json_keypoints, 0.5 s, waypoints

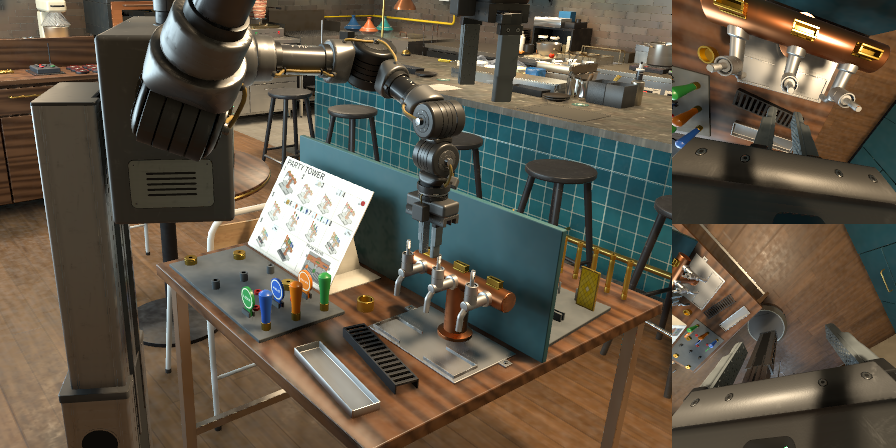R 437 -340 692, 0 0 -100, 0 -100 0, 110. L 546 167 250, 1 0 -100, 51 -86 0, 22. Base. Camera 140 -1113 817, 14 92 -36, 99 -15 2
{"right": {"points": [436.6, -339.6, 811.7, 436.7, -274.6, 691.7, 436.6, -404.6, 691.7]}, "left": {"points": [545.0, 166.5, 370.0, 556.7, 148.8, 250.0, 535.5, 184.7, 249.9]}, "base": [0.0, 0.0, 0.000]}

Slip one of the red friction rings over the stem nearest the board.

{"right": {"points": [435.7, -340.4, 810.3, 435.7, -275.4, 690.3, 435.7, -405.4, 690.3]}, "left": {"points": [408.4, 292.1, 310.0, 421.7, 273.9, 190.1, 396.2, 310.6, 190.0]}, "base": [-0.1, 0.0, 0.000]}
